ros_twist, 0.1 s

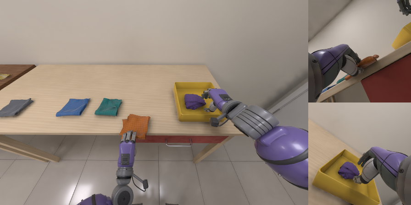R 496 -241 929, 45 1 -90, 90 1 45, 44, tips 15 17 124, 21 76 125, 4 76 125, -12 77 122. L 389 100 809, 90 0 -43, -43 -1 -90, 3, tips 15 -39 124, 21 -56 125, 4 -56 125, -13 -51 122. Base. Head 0 48. Camera 172 0 1291, 67 0 -74, 0 -100 0

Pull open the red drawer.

right_twist: {linear: {x: 0.000, y: 0.000, z: 0.000}, angular: {x: 0.00, y: 0.00, z: 0.00}}
right_gripper: {position: 0.044}
right_thumb: {thumb_x: 0.000, thumb_y: 0.000, thumb_z: 0.000}
right_index: {index_x: 0.000, index_y: 0.000, index_z: 0.000}
right_middle: {middle_x: 0.000, middle_y: 0.000, middle_z: 0.000}
right_ring: {ring_x: 0.000, ring_y: 0.000, ring_z: 0.000}
left_twist: {linear: {x: 0.018, y: 0.000, z: 0.056}, angular: {x: 0.00, y: 0.26, z: 0.00}}
left_gripper: {position: 0.000}
left_thumb: {thumb_x: 0.000, thumb_y: 0.000, thumb_z: 0.000}
left_index: {index_x: 0.000, index_y: 0.000, index_z: 0.000}
left_middle: {middle_x: 0.000, middle_y: 0.000, middle_z: 0.000}
left_ring: {ring_x: 0.000, ring_y: 0.000, ring_z: 0.000}
cmd_vel: {linear: {x: 0.000, y: 0.000}, angular: {z: 0.00}}
head: {pan: 0.00, tilt: 0.00}
